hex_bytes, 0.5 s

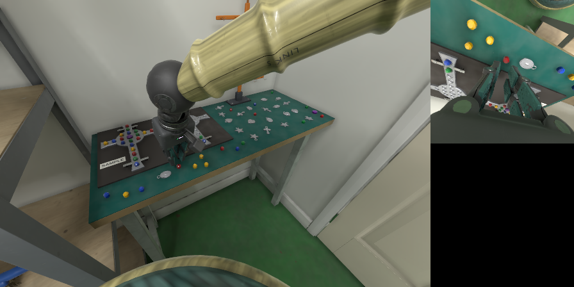R -118 324 341, -20 94 28, -80 1 -60, 20. Camera 369, 0 64 77, 100 0 0

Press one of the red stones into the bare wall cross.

8288008A4800800801D32
